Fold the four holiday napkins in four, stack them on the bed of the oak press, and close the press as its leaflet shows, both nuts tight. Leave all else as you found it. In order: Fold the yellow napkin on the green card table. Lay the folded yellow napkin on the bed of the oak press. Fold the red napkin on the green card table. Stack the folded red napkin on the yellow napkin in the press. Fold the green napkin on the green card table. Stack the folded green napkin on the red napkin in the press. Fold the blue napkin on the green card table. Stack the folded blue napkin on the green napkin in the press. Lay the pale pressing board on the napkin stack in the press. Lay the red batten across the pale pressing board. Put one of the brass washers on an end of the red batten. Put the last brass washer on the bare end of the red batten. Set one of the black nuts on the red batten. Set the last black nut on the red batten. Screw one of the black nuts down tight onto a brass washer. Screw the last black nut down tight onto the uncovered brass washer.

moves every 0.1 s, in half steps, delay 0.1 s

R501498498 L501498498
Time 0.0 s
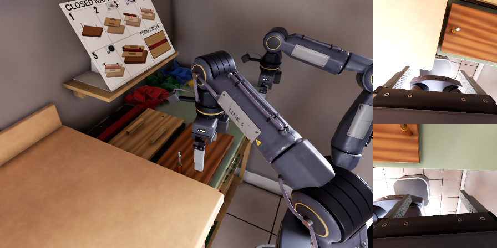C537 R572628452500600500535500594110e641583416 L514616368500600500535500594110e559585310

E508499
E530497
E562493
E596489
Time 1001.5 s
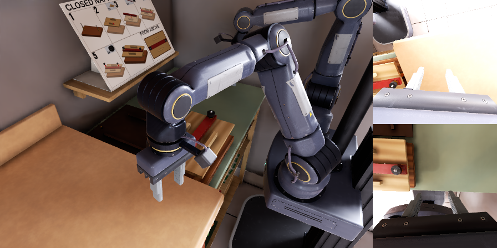C537 R551618475500600499532501595059e624541456 L492612336499600501431500428050e547554392

R569492550502478499500
R544496531
R516498511
R503498500502500499500
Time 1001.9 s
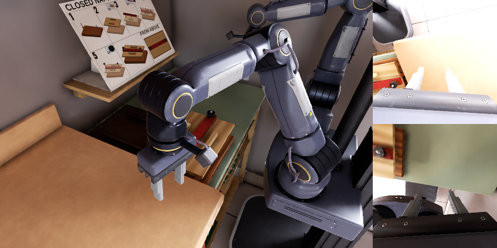C537 R562617484500600499521501598059e637541471 L493612336499600500431500428050e547554392

hold
hold
hold
hold
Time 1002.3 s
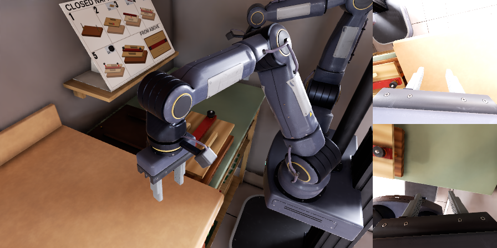C537 R562617484500600500521500598059e637541471 L492612336499600500431500428050e547554392

hold
hold
hold
hold
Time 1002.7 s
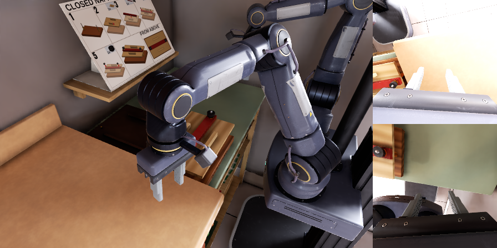C537 R562617483500600500521500598059e637541471 L492612336499600500431500428050e547554392

hold
hold
hold
hold
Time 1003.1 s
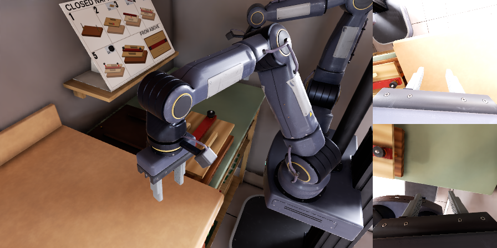C537 R562617483500600500521500598059e637541471 L492612336499600500431500428050e547554392

done
